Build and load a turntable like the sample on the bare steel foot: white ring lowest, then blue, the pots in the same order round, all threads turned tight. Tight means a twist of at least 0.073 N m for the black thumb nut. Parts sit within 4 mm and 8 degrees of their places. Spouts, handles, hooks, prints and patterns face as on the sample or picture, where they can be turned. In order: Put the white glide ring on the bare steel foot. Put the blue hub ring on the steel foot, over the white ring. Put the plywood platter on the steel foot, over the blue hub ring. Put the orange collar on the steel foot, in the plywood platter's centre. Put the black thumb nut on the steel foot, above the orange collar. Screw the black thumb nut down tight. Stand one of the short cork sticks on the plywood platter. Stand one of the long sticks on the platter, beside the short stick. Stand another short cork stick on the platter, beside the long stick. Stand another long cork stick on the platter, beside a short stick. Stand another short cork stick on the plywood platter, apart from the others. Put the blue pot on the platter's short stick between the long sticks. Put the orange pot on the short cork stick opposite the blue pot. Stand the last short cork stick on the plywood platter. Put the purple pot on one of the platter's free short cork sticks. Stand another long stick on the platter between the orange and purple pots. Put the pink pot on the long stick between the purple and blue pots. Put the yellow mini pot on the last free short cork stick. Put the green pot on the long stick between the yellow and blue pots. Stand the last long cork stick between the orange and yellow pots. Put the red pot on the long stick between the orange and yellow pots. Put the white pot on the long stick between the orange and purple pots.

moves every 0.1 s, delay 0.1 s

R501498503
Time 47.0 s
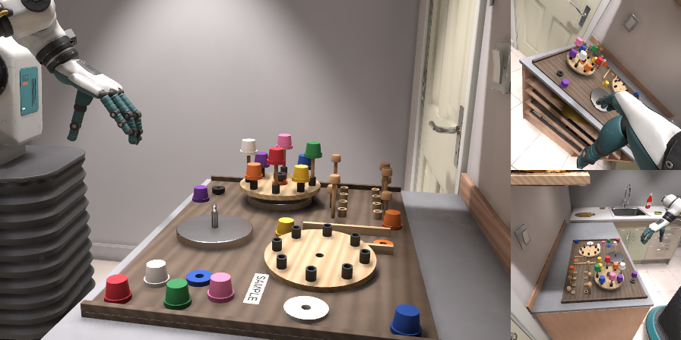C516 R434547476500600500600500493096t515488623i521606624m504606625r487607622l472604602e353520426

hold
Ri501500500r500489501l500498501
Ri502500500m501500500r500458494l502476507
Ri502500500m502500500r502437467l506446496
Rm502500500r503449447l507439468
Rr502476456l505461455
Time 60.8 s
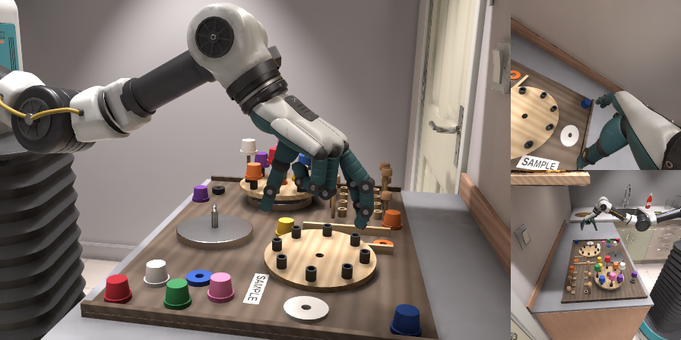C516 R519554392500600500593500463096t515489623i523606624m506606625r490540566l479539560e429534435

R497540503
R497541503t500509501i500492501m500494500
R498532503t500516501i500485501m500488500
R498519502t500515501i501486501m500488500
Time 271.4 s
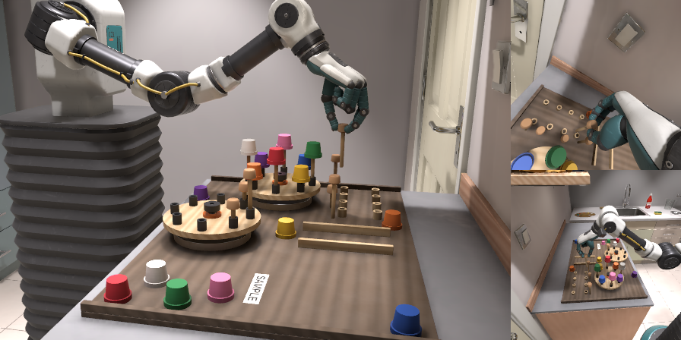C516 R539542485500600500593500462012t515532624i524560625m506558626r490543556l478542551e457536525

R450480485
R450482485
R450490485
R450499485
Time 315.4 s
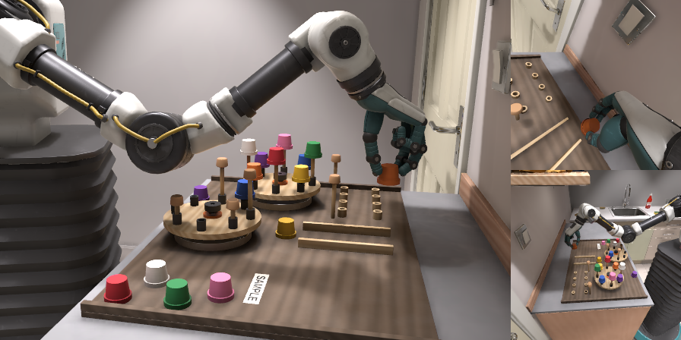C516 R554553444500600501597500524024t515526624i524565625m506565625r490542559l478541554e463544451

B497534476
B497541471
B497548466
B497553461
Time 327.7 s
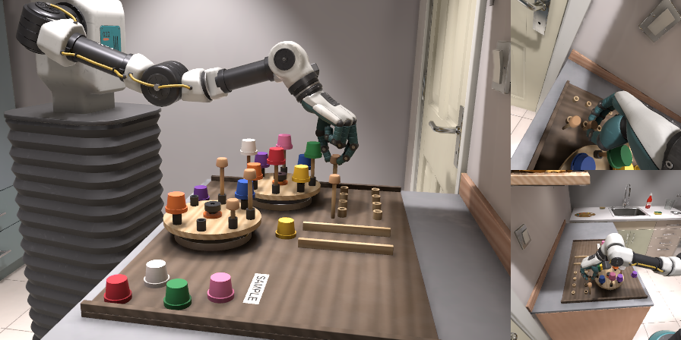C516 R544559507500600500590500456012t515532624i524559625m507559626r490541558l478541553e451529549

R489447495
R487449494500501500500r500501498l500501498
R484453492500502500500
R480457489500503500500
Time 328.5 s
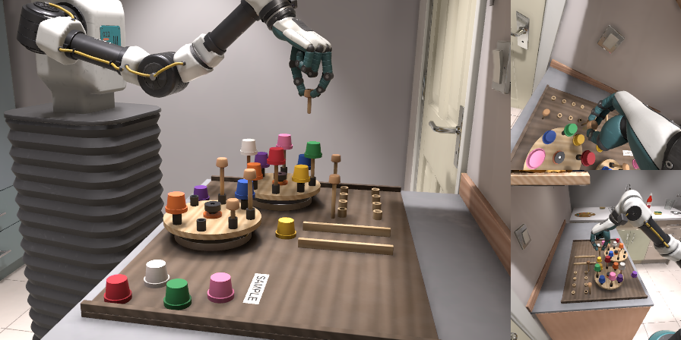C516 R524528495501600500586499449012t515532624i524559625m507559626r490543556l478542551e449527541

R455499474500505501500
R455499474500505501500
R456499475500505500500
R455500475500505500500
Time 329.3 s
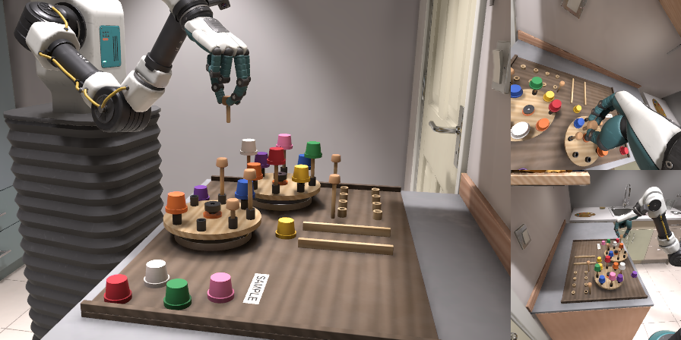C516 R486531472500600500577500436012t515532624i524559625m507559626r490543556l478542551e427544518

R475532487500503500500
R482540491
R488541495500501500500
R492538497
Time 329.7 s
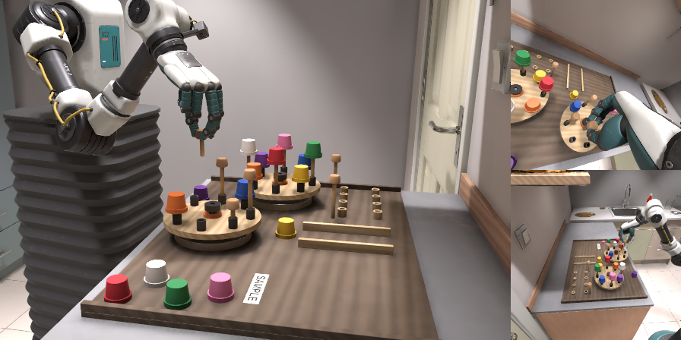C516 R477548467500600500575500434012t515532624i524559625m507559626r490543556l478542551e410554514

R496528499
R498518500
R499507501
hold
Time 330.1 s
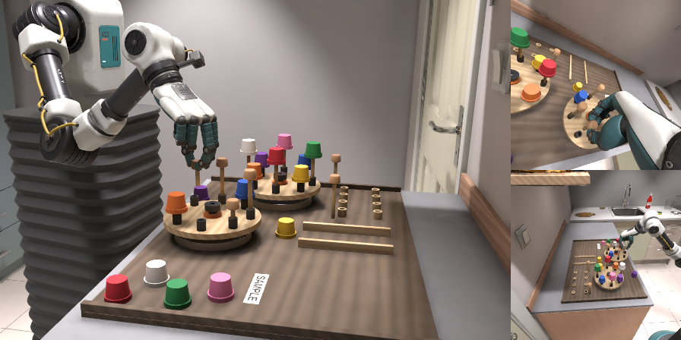C516 R476557466500600500575500434012t515532624i524559625m507559626r490543556l478542551e404559515

hold
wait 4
R498501502
R496503503
R495503504501501500500t502511497m499494497
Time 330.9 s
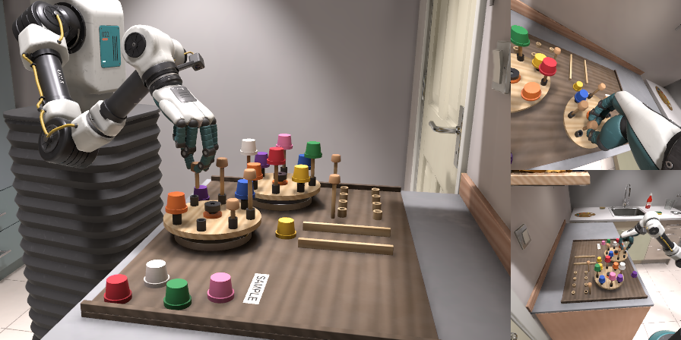C516 R476558467500600500575500434012t515532624i524559625m507559626r490543556l478542551e403559515

R496502503
R497502502
R499501502
R500501502
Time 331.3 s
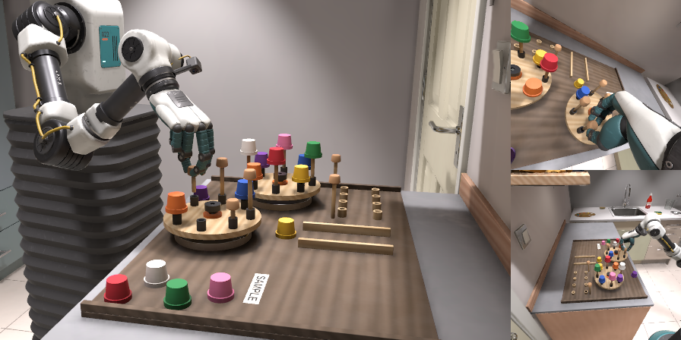C516 R474560467500600501574500433012t516531624i524559625m506558625r490543556l478542551e401560515

R500501502
R499501501
R499502501
R499502501
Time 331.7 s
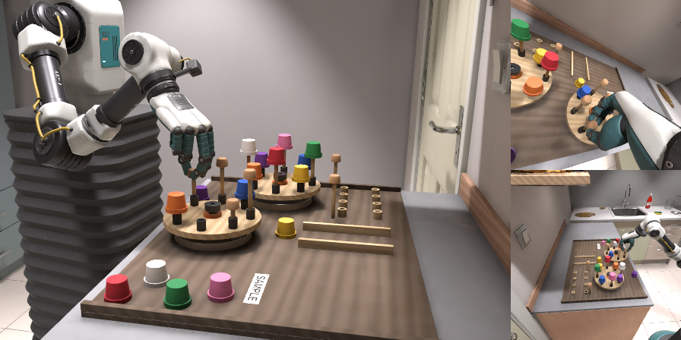C516 R474561467500600501574500433012t516531624i524559625m506558625r490543556l478542551e400561515

R500502502
R500502502
hold
hold
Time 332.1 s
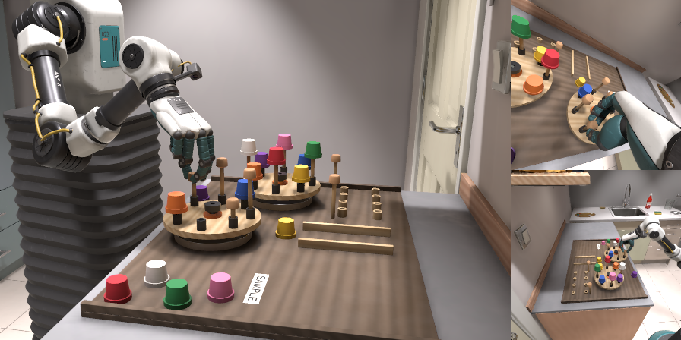C516 R475563468500600501574500433012t516531624i524559625m506558625r490543556l478542551e400561515

hold
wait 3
R499500501501500499500t501516495i498492497m500493497
R499501501t501517495
R498502502498500498500
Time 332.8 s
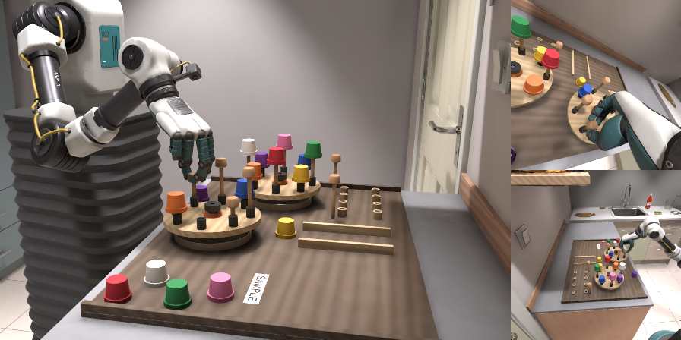C516 R474563467501600502574500433012t516532624i524558625m506558625r490543556l478542551e399561515

R497502504496499496500
R497504505494500496500
R497505505494500496500
R498506504
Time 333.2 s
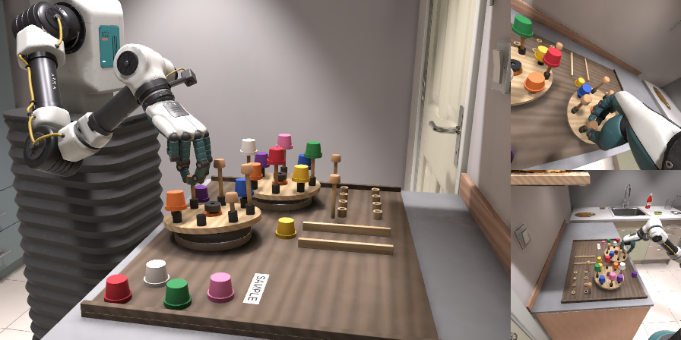C516 R474564469507600494574491434011t516532624i524559625m506558625r490543556l478542551e394565517

R500508501
R501509500
hold
R500508501
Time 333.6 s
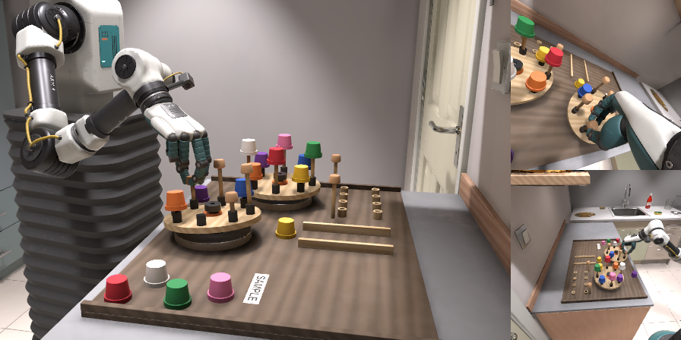C516 R473565469508599493574489434011t516532624i524558625m506558625r490543556l478542551e393565517

hold
hold
R501511500t501520493i498491497m500492497
R501513500t502524491i498488496m499490496
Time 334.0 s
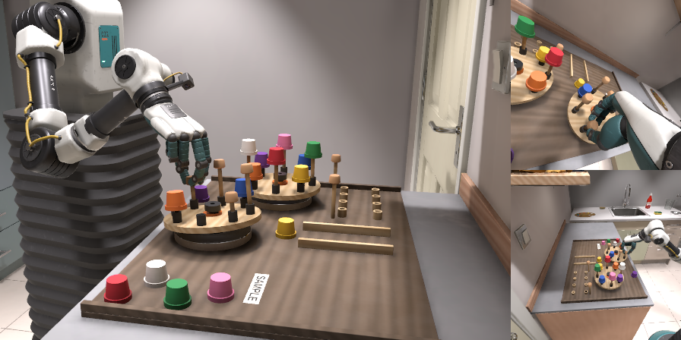C516 R473565469508599493574489434011t516532624i524558625m506558625r490543556l478542551e392565517

R501515500m499489495
R502518500
R502520499t502524491
R502521499
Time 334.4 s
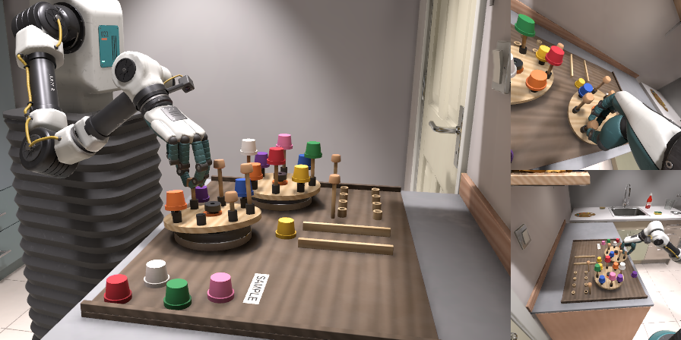C516 R474566469509599492574488434011t516532624i524558625m506557624r490543556l478542551e392566518

R501521499
R501520499
hold
hold
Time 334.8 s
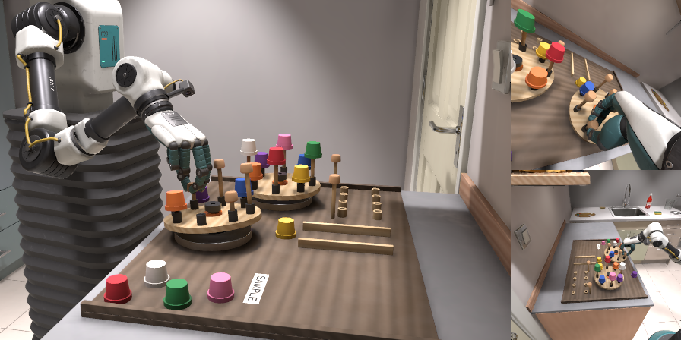C516 R474568468509599492574488434011t516532624i524558625m506557624r490543556l478542551e392566518

hold
hold
R500513501
R500509501
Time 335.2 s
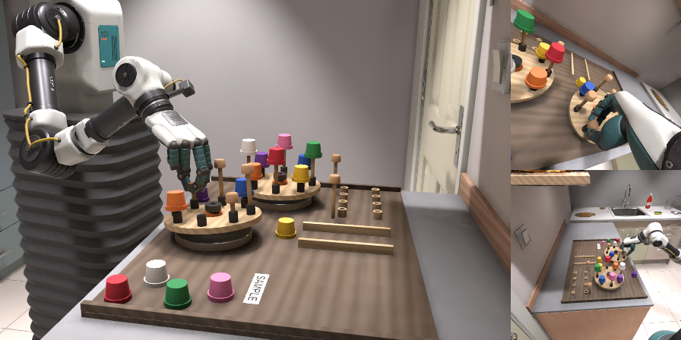C516 R474568468509599492574488434011t516533624i524558625m506558624r490543556l478542551e392566518

R500506501
R499503502
R500500501503500502500
R501498499505500504500t501518494i498490497m500491497
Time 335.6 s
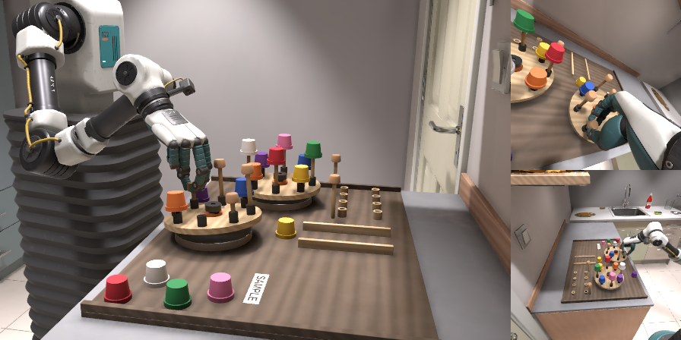C516 R474567468507600495574491434011t516533624i524559625m506558625r490543556l478542551e393565517

R502497499505500505500t500506498i499497499m500497499
R502496499505500504500t500499500i500501500m500501500
R501496500504500502500t500497500i500504500m500503500
R500496500t500496500i500505500m500505500
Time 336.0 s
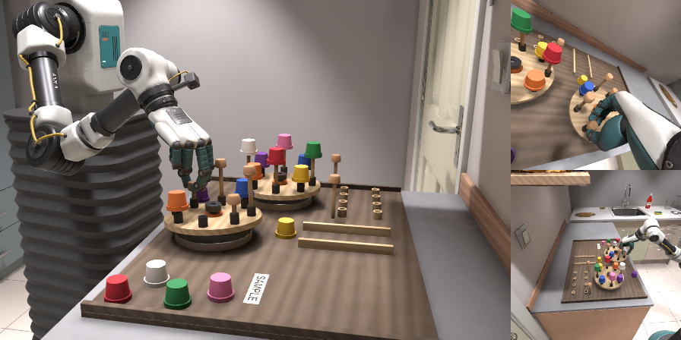C516 R474567467502600502575500433015t516530624i524560626m506559625r490543556l478542551e397562515

Rt500491500i500512500m500512500r500500503l501498502
Rt500494500i500509500r500499503l501497503
Rm500507500r500498507l500499504
Rt499500500i500501500m501501500r500499504l500499503
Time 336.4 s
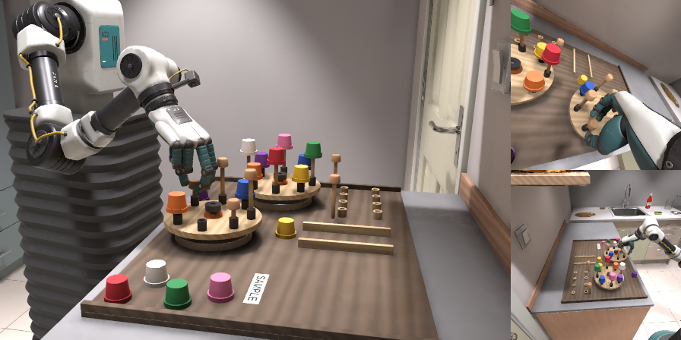C516 R474566467502600502575500433033t516523624i524571626m506570625r490541559l478539554e397562515

R500496502t499497500i500503500m501503500
R499491502r500500502l501500502
R499484504t500497500m500503500l501500502
R499474508500500501500r500500502
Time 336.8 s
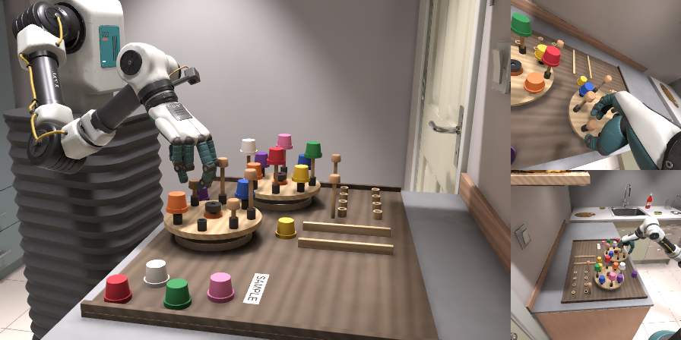C516 R474563468502600502575500433038t515520624i524573626m507573625r490541563l479539557e398561514

R500466513r500500502l500500502
R500467521r500500502
R499478530499500500500l500500502
R498495537
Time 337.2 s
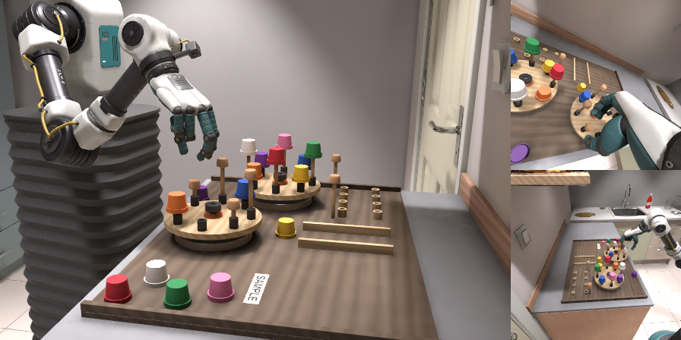C516 R474551476502600502575500433039t515520624i524573626m506574625r490541565l478539559e406560517

R498512541499500501500
R499524543
R499529542499500501500
R499531537
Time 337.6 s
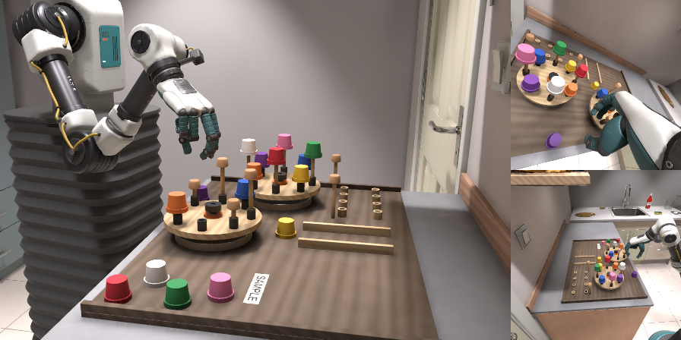C516 R474560494501600500574500433039t515520624i524573626m506574625r490541566l478539560e410570538

R499528529500500501500
R499521519
R499514511
R499506505
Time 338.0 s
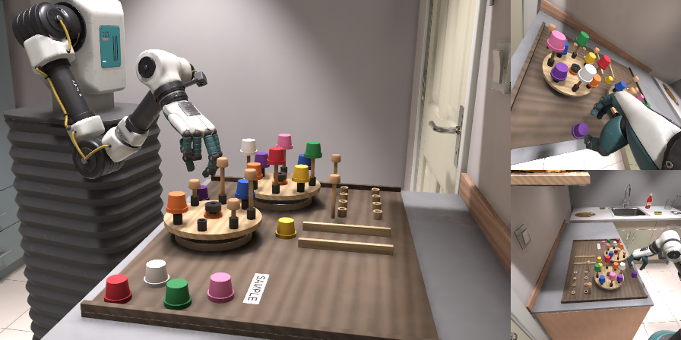C516 R474571503500600500574500433039t515520624i524573626m506574625r490541566l478539560e407575552

hold
hold
hold
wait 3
R500506501499500500500
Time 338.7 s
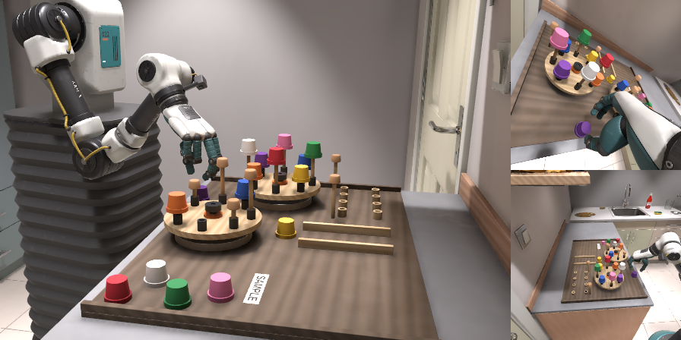C516 R474571503500600500574500433039t515520624i524573626m506574625r490541566l478539560e407575552

R500512500
R500514501
R500513501
R500511501
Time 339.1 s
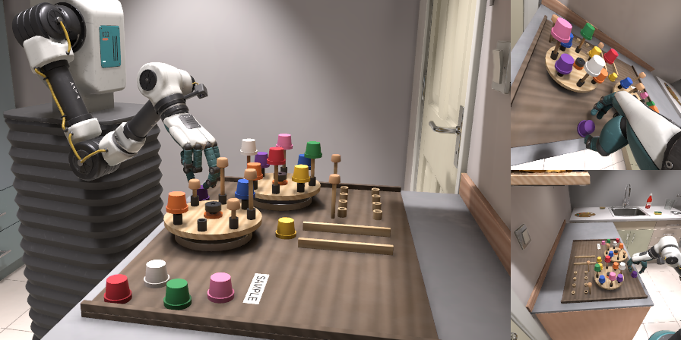C516 R474577503500600500574500433039t515520624i524573626m506574625r490541566l478539560e404577554

R500508501t500505500i500494500m500496500
R499505501
R499502502i500494500m500496500
Rt500504500i500494500m500495500
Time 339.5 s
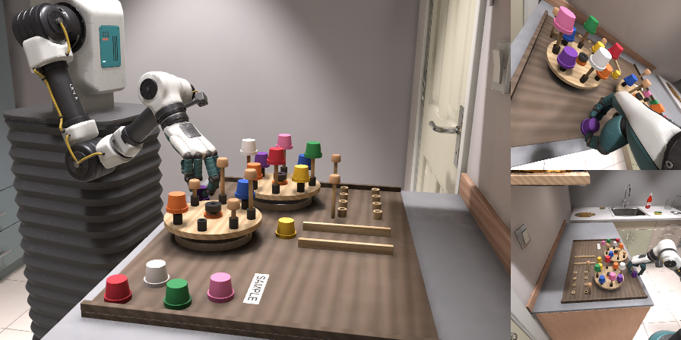C516 R474580502500600500574500433030t515524624i524568626m506570625r490541566l478539560e402578554

Rt500504500i500494500
R500498501i500496500m500495500
Rt500499500i499500499m500495500
Rm500495500
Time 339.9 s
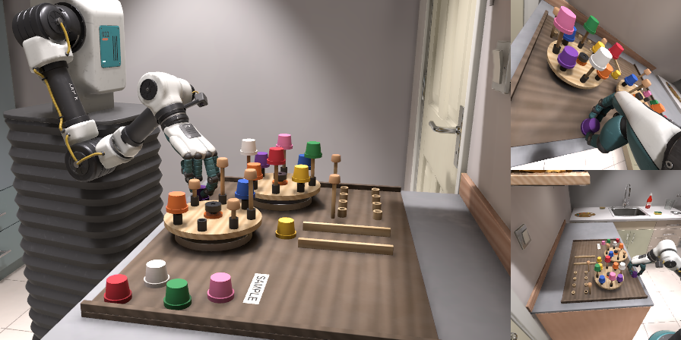C516 R474580503500600500574500433025t515525625i524565626m506565625r490541566l478539560e402578554

Rt501504499i499496499m500500499
Rt501510498i500494499m500500499r500500499l501500498
Rt500508499i500495500m500501500r500500497
R500498501m500499500l501500497
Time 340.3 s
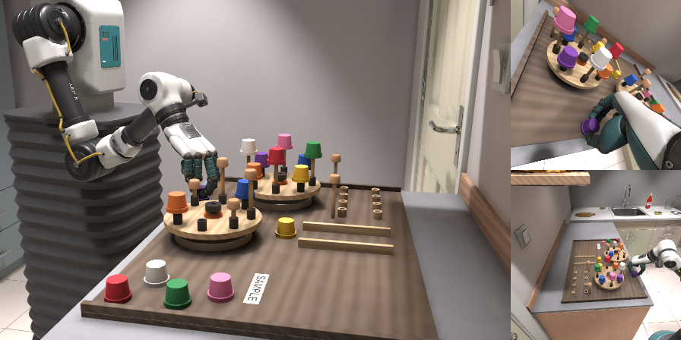C516 R474580503500600500574500433024t515526624i524564626m506565625r490541564l479539558e402578554

R500494498i499495499r500500497
R500487494t501506499m500498499r500500497l500501498
R500478486l500501498
R500471479r500501498
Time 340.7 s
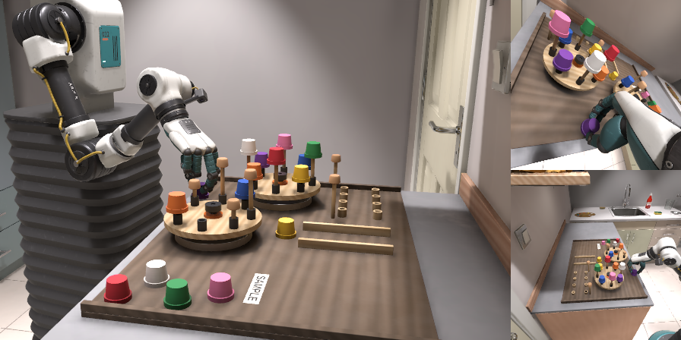C516 R474576499500600499575500433024t514525625i524564626m507564625r490541561l479540555e403576549

R501465472t502507499r500501498l500501498
R501463467
R501465464i499495498
R501469462
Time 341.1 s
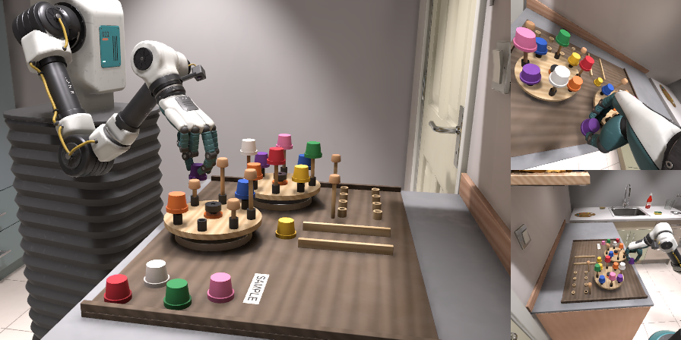C516 R474561485500600500575500433024t515526625i524564626m507564625r490542559l478541553e406567529

R501478462t501508498i499494498
R501486465i499494499r500500499
R500493475
R500497484r500501499l500500499
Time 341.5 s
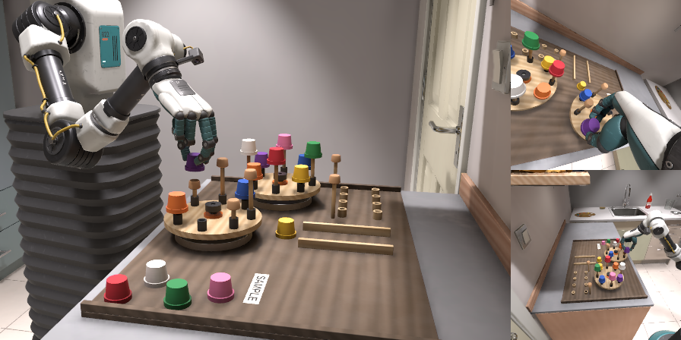C516 R475555469499600500575500433024t515526624i524564626m507564625r490542559l478541553e405559515

R500499493i499493498m500498499r500501499
hold
hold
hold
